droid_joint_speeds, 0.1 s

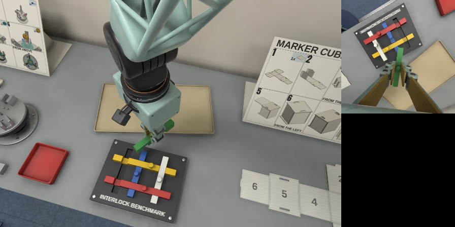R joints -23 41 107 -2 32 -100, 724 292 125, 1 -1 -100, 83 56 0, 17. Torso joints 147. Base. Camera 469 284 688, 49 -8 -87, -10 -99 3

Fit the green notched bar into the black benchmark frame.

[-0.32, -0.05, 0.12, -0.01, -0.09, -0.85, 1.00, 0.000, 0.000, 0.000, 0.00]
